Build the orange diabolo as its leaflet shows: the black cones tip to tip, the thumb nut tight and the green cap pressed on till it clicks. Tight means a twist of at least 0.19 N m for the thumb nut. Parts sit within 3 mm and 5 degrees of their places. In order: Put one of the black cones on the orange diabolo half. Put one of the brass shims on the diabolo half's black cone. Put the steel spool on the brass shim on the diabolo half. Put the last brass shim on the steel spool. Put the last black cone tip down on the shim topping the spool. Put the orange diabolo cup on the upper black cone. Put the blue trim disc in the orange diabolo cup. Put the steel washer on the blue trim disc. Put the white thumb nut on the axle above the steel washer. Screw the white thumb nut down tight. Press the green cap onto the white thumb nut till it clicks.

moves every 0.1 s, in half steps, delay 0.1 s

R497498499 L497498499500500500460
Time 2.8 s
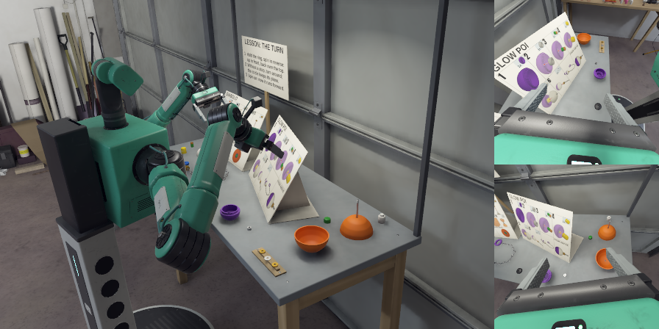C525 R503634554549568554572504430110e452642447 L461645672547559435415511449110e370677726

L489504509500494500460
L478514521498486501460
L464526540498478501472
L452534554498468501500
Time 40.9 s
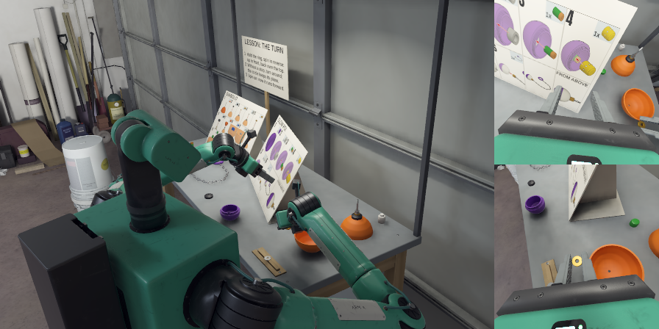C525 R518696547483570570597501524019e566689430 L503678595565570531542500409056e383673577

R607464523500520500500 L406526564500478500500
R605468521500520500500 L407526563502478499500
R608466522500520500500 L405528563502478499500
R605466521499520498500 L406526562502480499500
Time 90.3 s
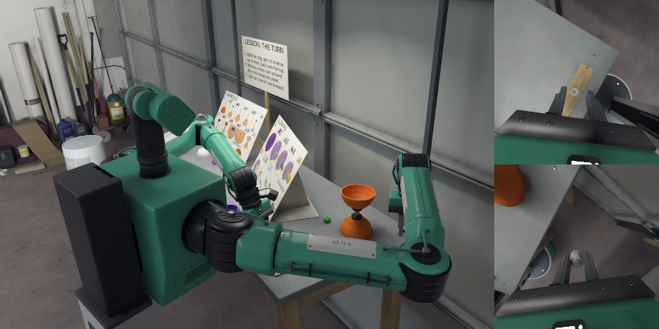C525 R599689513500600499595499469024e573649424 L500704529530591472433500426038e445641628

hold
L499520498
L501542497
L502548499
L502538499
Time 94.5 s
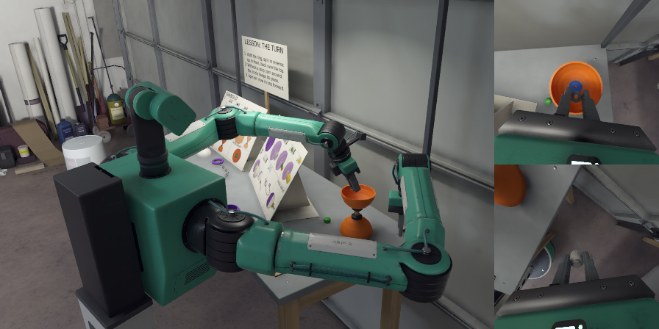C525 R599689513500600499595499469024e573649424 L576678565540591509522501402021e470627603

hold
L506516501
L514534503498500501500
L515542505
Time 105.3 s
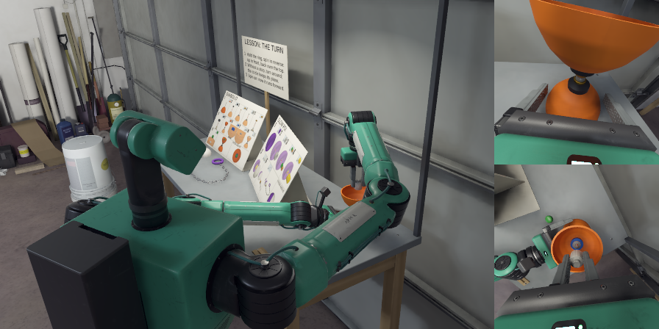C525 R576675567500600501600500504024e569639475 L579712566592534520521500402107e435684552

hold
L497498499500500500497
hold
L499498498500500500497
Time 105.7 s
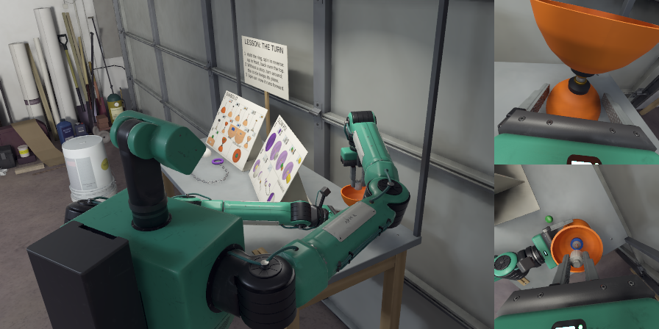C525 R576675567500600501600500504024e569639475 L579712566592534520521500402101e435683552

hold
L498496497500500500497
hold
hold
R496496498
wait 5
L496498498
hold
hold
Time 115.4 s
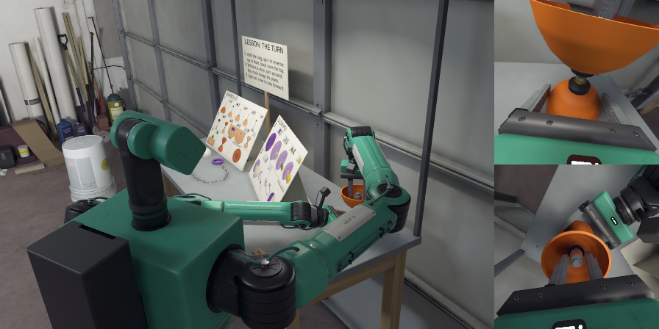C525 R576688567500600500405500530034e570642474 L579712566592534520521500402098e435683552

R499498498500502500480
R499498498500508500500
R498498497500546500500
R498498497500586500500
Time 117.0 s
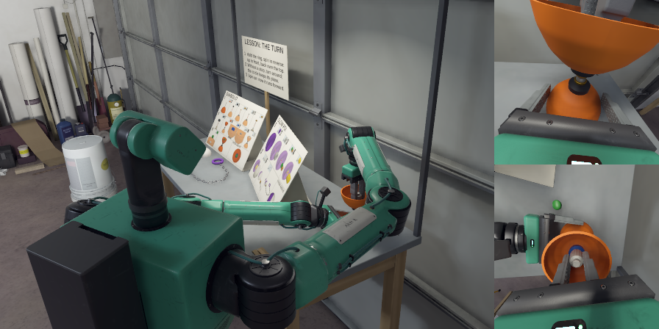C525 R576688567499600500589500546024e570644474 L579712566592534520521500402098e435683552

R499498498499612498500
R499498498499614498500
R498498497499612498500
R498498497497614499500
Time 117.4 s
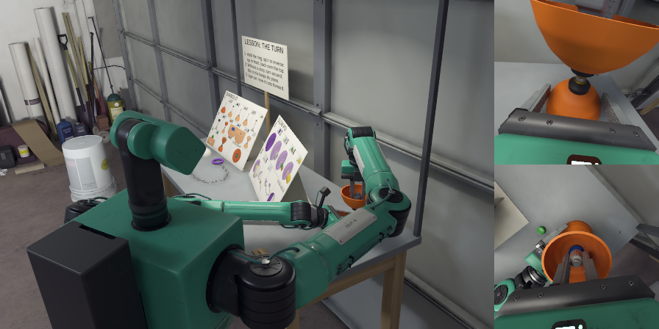C525 R576688567499600501594501467024e570644474 L579712566592534520521500402098e435683552

R499498498497612499500
R499498498497610499500
R498498497498612497500
R498500497498614497500e490512514
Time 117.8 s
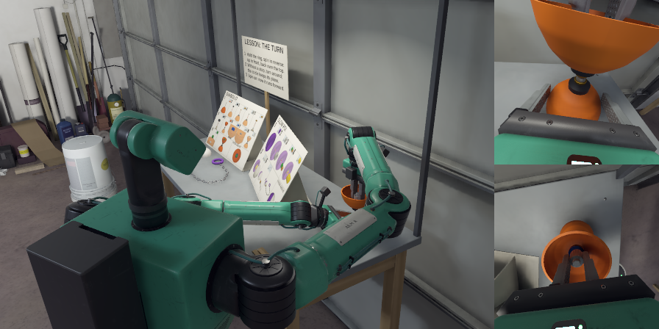C525 R576688567499600501541501409024e570645474 L579712566592534520521500402098e435683552

R498498497497612499500
R498498497497612499500
R498498497497614499500
R498498497497612499500
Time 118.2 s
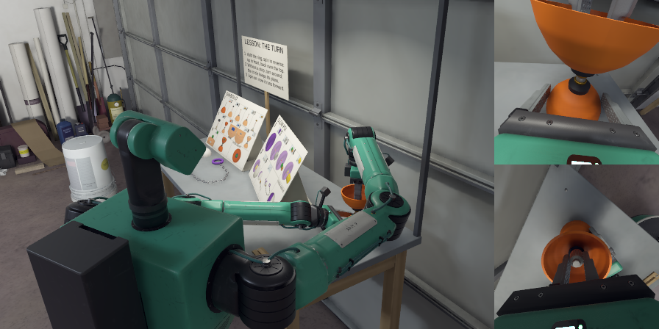C525 R576688567499600501460501408024e570647474 L579712566592534520521500402098e435683552

R498498497497614499500
R498500497497604499500
R498498497497566499500
R498498497498526501500
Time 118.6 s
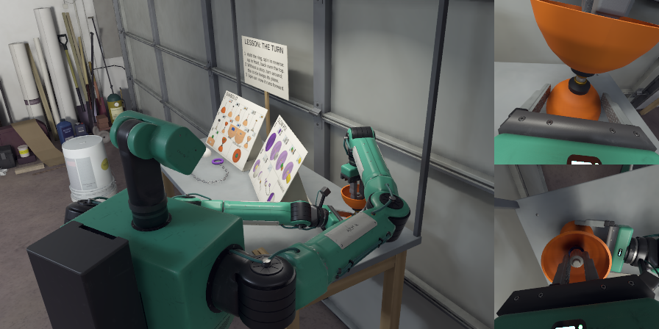C525 R576688567500600501407500464024e569648474 L579712566592534520521500402098e435683552

hold
hold
R498498497498500501510
hold
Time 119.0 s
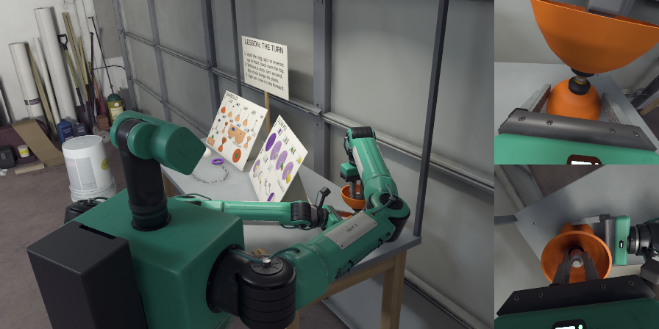C525 R576688567500600501403500475024e569648474 L579712566592534520521500402098e435683552

hold
R494498499
R494498499500492500500
R496498498500454500500
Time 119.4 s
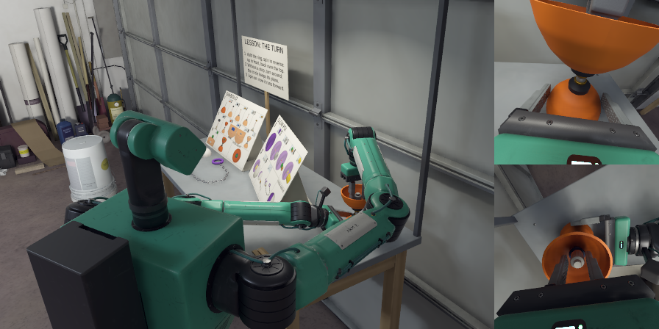C525 R576688567499600500403499475034e569648474 L579712566592534520521500402098e435683552

R497498499500414500500
R497496499500392500500
R497498499500388500500
R497498499501388502500
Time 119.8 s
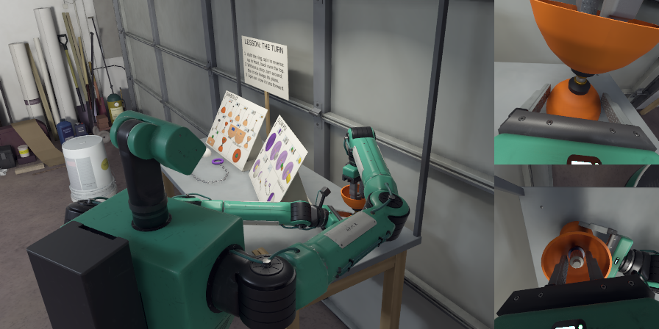C525 R576688567500600500428500430034e569647474 L579712566592534520521500402098e435683552

R497498499501390502500
R498496497500390500500
R498496497500386500500
R497498499501386502500
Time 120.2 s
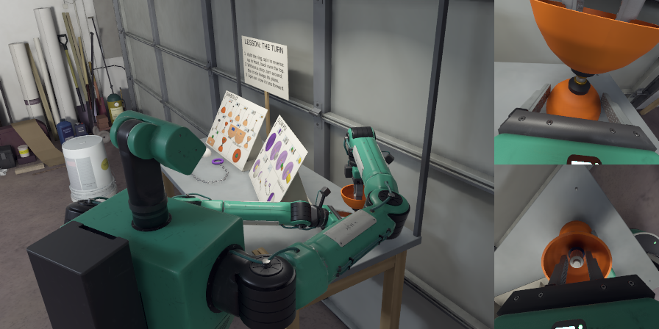C525 R576688567500600500501500400034e569646474 L579712566592534520521500402098e435683552

R497498499501386502500
R497498499500390500500
R498496497500388500500
R496498498500388500500
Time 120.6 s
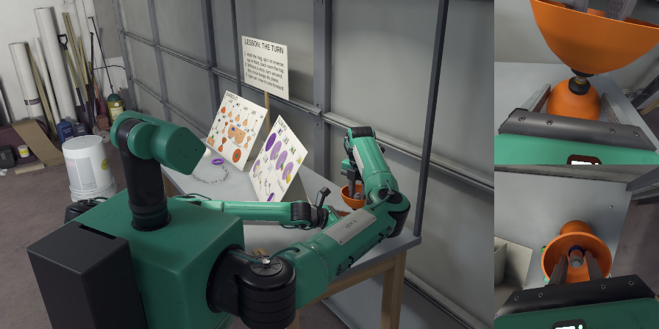C525 R576688567500600500574500433034e569645474 L579712566592534520521500402098e435683552

R497498499501388502500
R497498499501388502500
R499498498500388500500
R499498498500388500500
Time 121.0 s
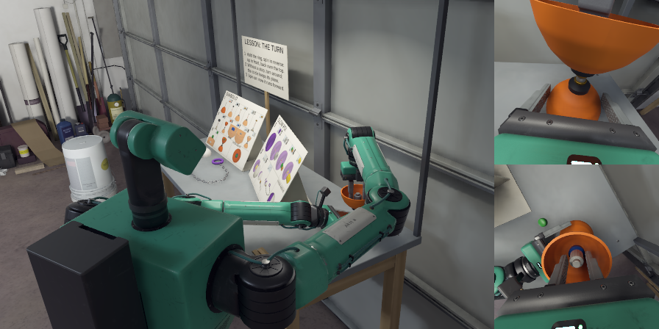C525 R576688567500600500600500509034e570644474 L579712566592534520521500402098e435683552

R497496499500386500500
R496496498501388502500
R496498498498388501500
R499498498498390501500
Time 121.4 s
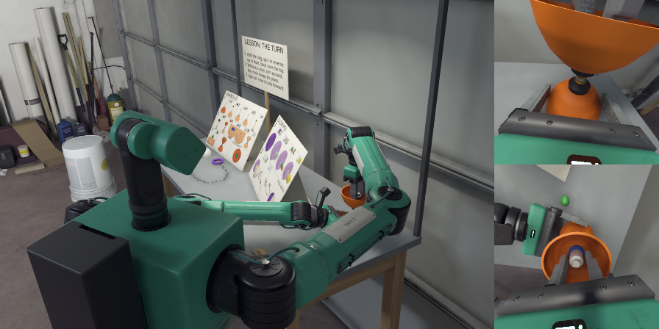C525 R576688567500600500561500579034e570643473 L579712566592534520521500402098e435683552

R497498499500388500500
R497498499501388502500
R496498498501388502500
R496498498500388500500
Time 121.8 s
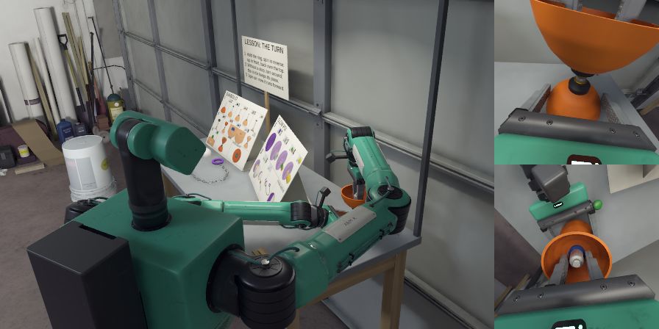C525 R576688567500600500485500599034e570642473 L579712566592534520521500402098e435683552

R499498498500390500500
R497498499500388500500
R497498499500396500500
R496498498500434500500
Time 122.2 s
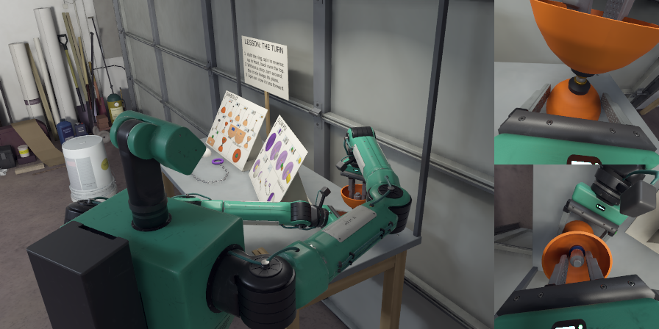C525 R576688567500600501418500557034e570642473 L579712566592534520521500402098e435683552

R496496498500474500500
hold
R497498499
R499498498500500500480
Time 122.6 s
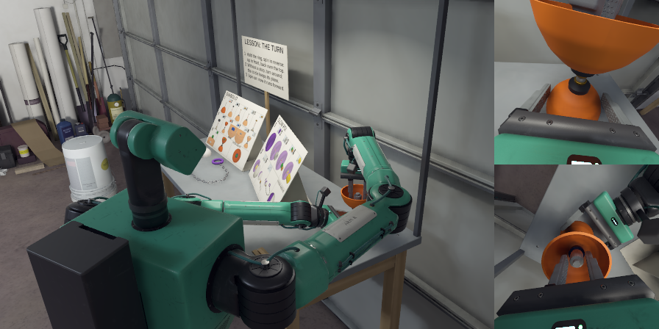C525 R576688567500600501405500530034e571642473 L579712566592534520521500402098e435683552

hold
R499498498
hold
R499500498500508500500
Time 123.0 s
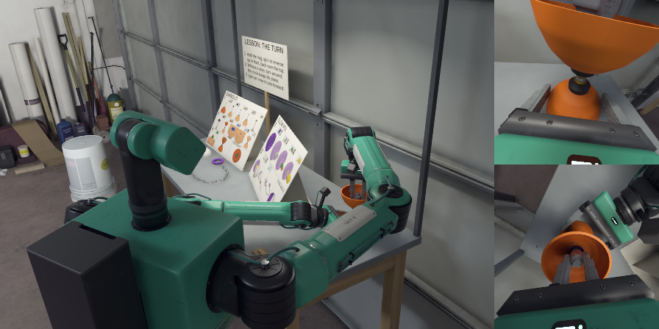C525 R576688567500600501405500530024e570642473 L579712566592534520521500402098e435683552

R499500498499544498500
R499500498499586498500
R499500498499606498500
R499500498499610498500
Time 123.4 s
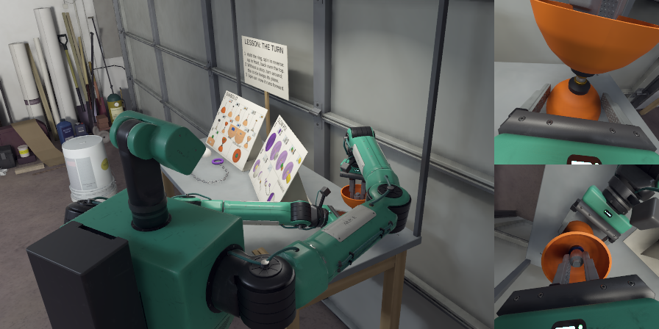C525 R576688567500600500418500557024e570642473 L579712566592534520521500402098e435683552

R499500498499610498500
R499500498499608498500e492510510
R499500498499610498500
R499500498499610498500
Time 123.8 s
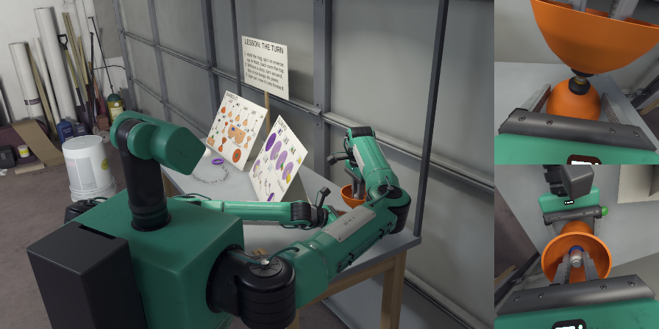C525 R576688567500600500483500599024e570643474 L579712566592534520521500402098e435683552

R499500498499610498500
R499500498499610498500
R499500498499610498500
R499500498499610498500
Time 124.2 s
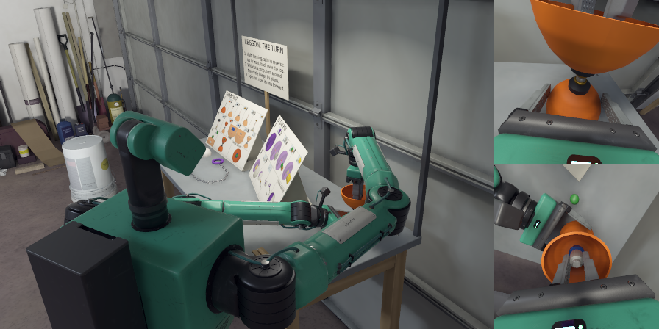C525 R576688567500600500559500581024e570644474 L579712566592534520521500402098e435683552

R499500498499610498500
R498500497499610498500
R498500497499612498500
R499500498497610499500
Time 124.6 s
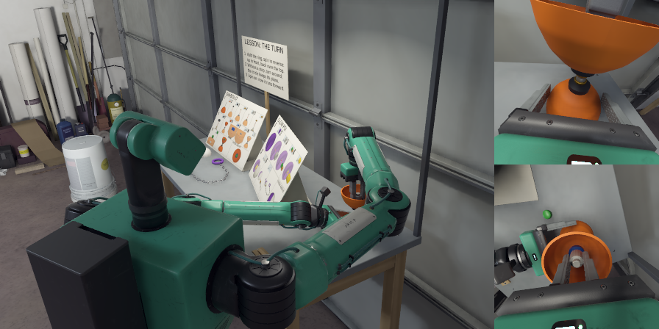C525 R576688567500600501599500514024e570644474 L579712566592534520521500402098e435683552

R499500498497610499500
R499500498499610498500
R498500497499608498500
R499500498499610498500
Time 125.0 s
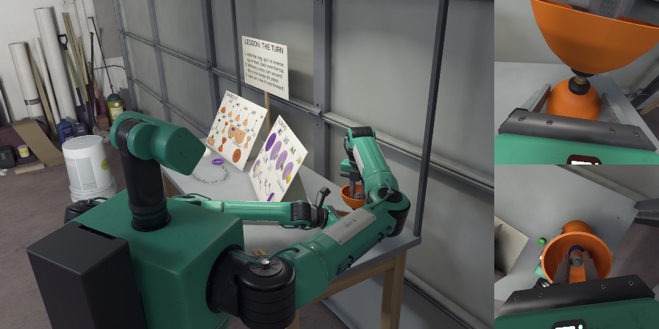C525 R576688567499600500579501439024e570645474 L579712566592534520521500402098e435683552

R499500498499610498500
R499500498499610498500e490512514
R499500498499610498500
R499500498499610498500
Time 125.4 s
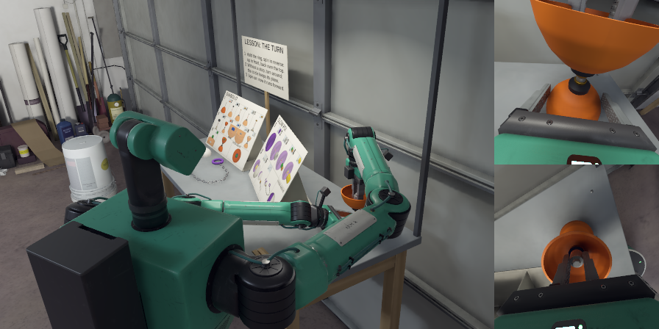C525 R576688567499600501511501401024e570646474 L579712566592534520521500402098e435683552

R498500497499610498500
R499500498497604499500
R499500498497578499500
R498500497497554499500
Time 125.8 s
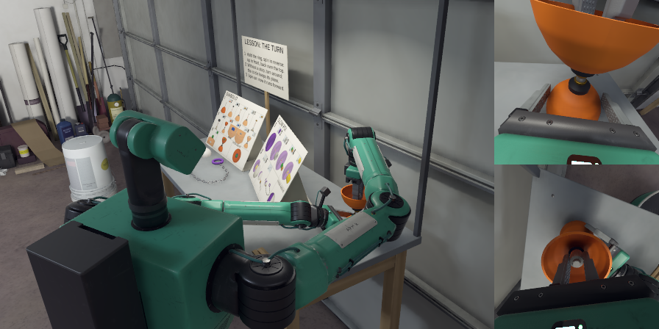C525 R576688567499600501437500422024e570647474 L579712566592534520521500402098e435683552

R498500497499538498500
R498500497499536498500
R499500498497536499500
R499500498498534501500
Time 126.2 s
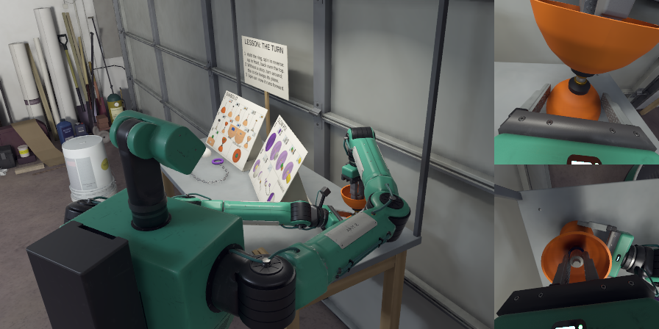C525 R576688567500600501415501447024e570648474 L579712566592534520521500402098e435683552

R499500498500520500500
hold
hold
R499498498500500500500
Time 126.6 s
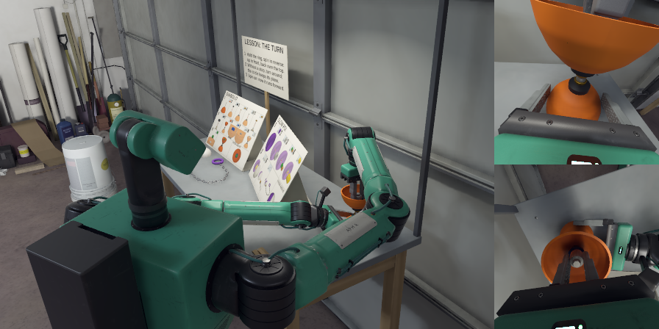C525 R576688567500600501408500462024e569648474 L579712566592534520521500402098e435683552

hold
hold
hold
R499498498500500500500
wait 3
R496498498500500500510
hold
hold
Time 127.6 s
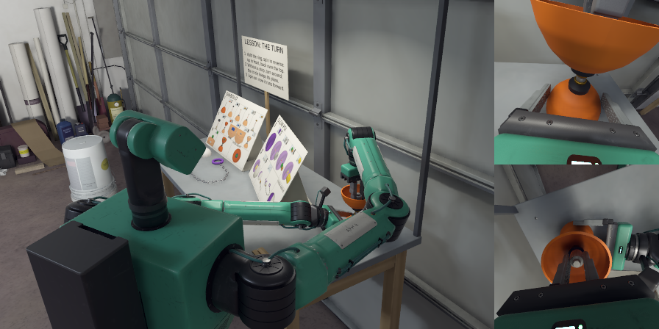C525 R576688567500600501407500463025e569648474 L579712566592534520521500402098e435683552

L496498498500500500497
R497496499500498500500
R497498499500470500500
R497498499500428500500
R496498498500400500500
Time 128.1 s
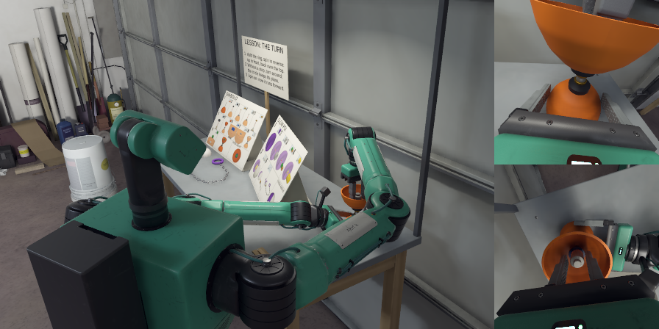C525 R577688567499600501410500455034e569648474 L579712566592534520521500402097e435683552

R496498498500390500500
R496498498500390500500
R497498499500390500500
R497498499500390500500
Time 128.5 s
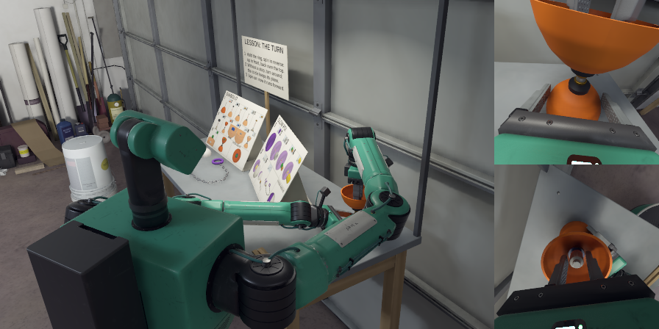C525 R576688567500600500465500406034e570647474 L579712566592534520521500402097e435683552

R496498498500392500500
R498496497501392502500
R499496498501390502500
R499496498500392500500
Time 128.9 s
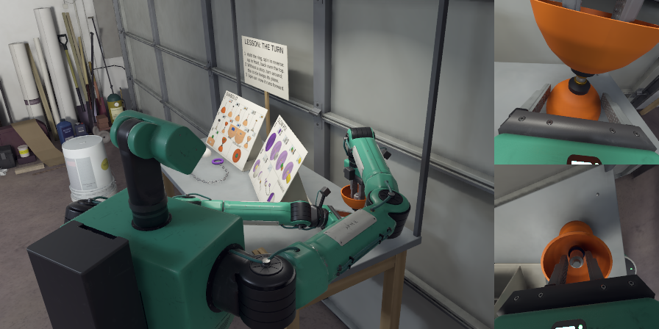C525 R576688567500600500543500410034e570646474 L579712566592534520521500402097e435683552

R496498498500392500500
R496498498500392500500
R497498499500390500500
R497498499500392500500
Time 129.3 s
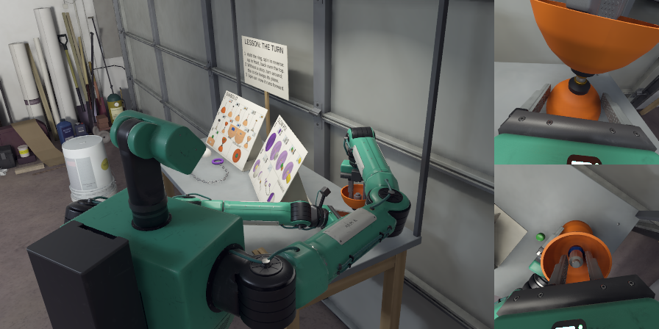C525 R576688567500600500595500468034e570644474 L579712566592534520521500402097e435683552

R496498498499390503500
R498498497499388503500
R497496499500388500500
R497496499500390500500
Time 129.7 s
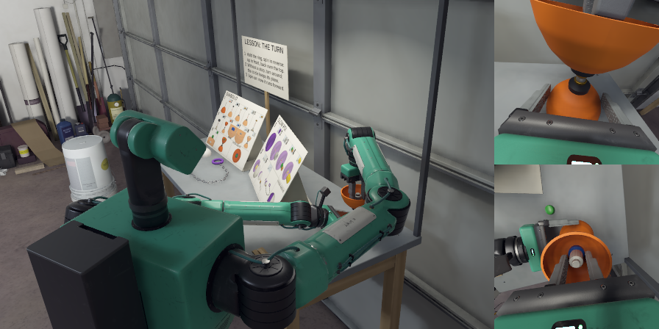C525 R576689567500600499589501545034e570644474 L579712566592534520521500402097e435683552

R496496498500392500500
R498498497501392502500
R499498498501390502500
R497498499500390500500
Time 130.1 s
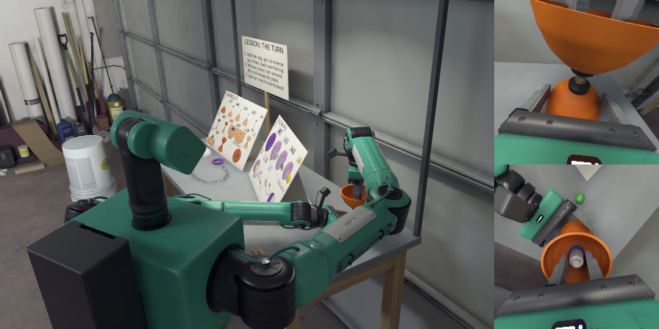C525 R576688567500600500530500595034e570643473 L579712566592534520521500402097e435683552

R496498500500390500500
R496496498500390500500
R496496498498390501500
R496498498498390501500
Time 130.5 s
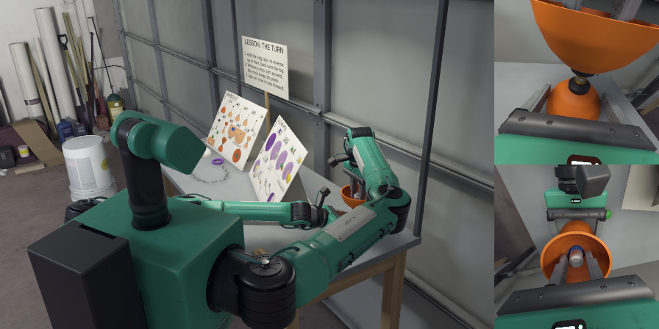C525 R576688567500600500453500588034e570642473 L579712566592534520521500402097e435683552

R497498499500390500500
R499498498500420500500
R498498497500462500500
R496498498500490500500
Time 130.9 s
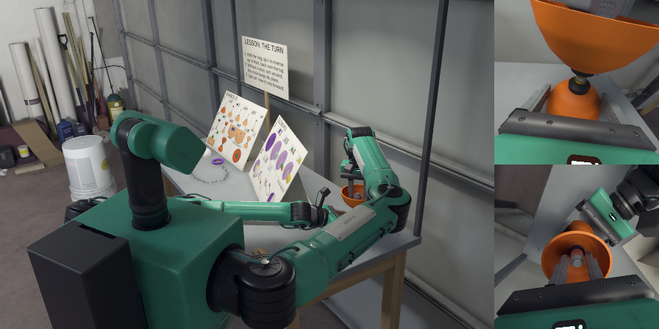C525 R577688567500600500406500534034e570642473 L579712566592534520521500402097e435683552

hold
hold
R497498499500502500480
hold
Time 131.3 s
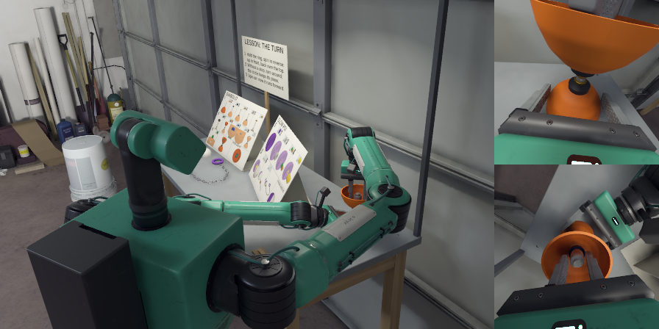C525 R576688567500600500405500530033e570642473 L579712566592534520521500402097e435683552

R496498498
hold
hold
R498498497500528500500
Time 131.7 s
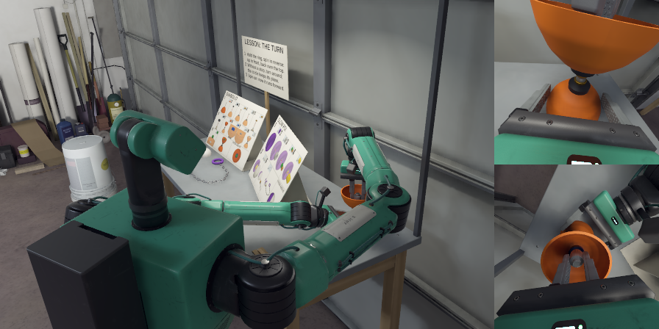C525 R576688567500600500405500530024e570642473 L579712566592534520521500402097e435683552

R498498497500572500500
R498498497500602500500
R498498497500612500500
R496498498499612498500
